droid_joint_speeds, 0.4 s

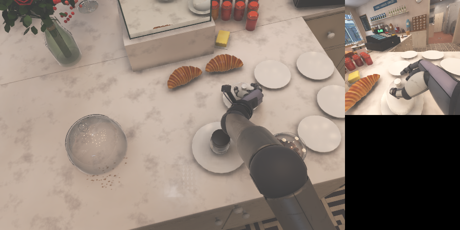R joints 129 19 -32 91 82 38 33, 462 -601 87, 59 -61 -52, -72 -70 0, 27, tips 13 12 104, 12 67 106, 5 36 62, -9 34 56. Torso joints 741. Camera 327 -72 847, 33 -37 -87, -84 -54 -9

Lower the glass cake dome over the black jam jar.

[0.31, -0.31, 0.11, 0.34, -0.08, -0.01, -0.04, 0.66, 0.000, 0.000, 0.000, 0.000, 0.000, 0.000, 0.000, 0.000, 0.000, 0.000, 0.000, 0.000, 0.000]
